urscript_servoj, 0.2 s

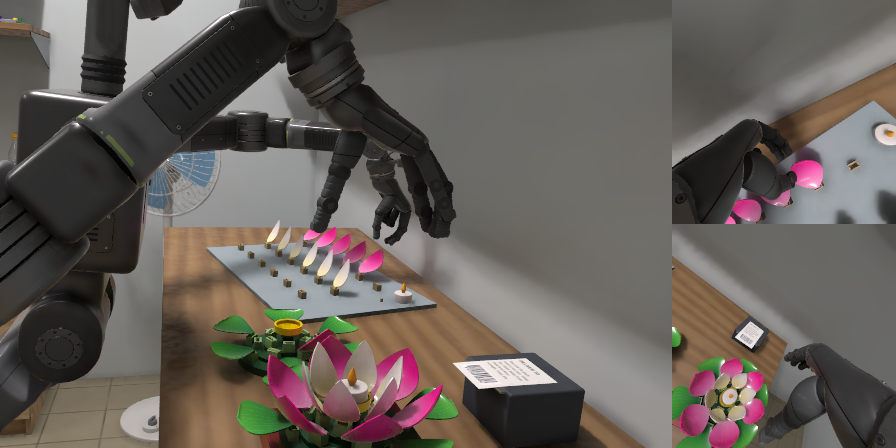R joints 130 99 -83 117 -87 95 -162, 329 -462 302, 0 0 -100, 100 0 0, 96, tips 15 -12 123, 21 106 124, 4 106 125, -13 107 122, -28 104 102. L joints 97 40 -92 70 80 -77 43, 606 279 110, -33 -7 -94, -92 -20 34, 23, tips 15 -28 124, 24 -65 125, 6 -66 126, -10 -40 66, -22 -39 59. Torso joints 244. Base. Camera 129 -1041 425, 26 94 -21, 97 -25 6
servoj([2.2736, 1.7360, -1.4547, 2.0456, -1.5257, 1.6498, -2.8303]) # right
rq_move(0) # right
set_thumb([0.015, -0.012, 0.123]) # right
set_index([0.021, 0.106, 0.124]) # right
set_middle([0.004, 0.106, 0.125]) # right
set_ring([-0.013, 0.107, 0.122]) # right
set_little([-0.028, 0.104, 0.102]) # right
servoj([1.6931, 0.7001, -1.6099, 1.2136, 1.4015, -1.3461, 0.7551]) # left
rq_move(195) # left
set_thumb([0.015, -0.028, 0.124]) # left
set_index([0.024, -0.065, 0.125]) # left
set_middle([0.006, -0.066, 0.126]) # left
set_ring([-0.010, -0.040, 0.066]) # left
set_little([-0.022, -0.039, 0.059]) # left
set_torso([0.244])
set_base([0.000, 0.000, 0.0000])

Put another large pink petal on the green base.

servoj([1.6637, 0.7047, -1.6110, 1.2256, 1.3880, -1.3200, 0.7682]) # left
set_little([-0.021, -0.039, 0.059]) # left
set_base([0.000, 0.000, -0.0002])
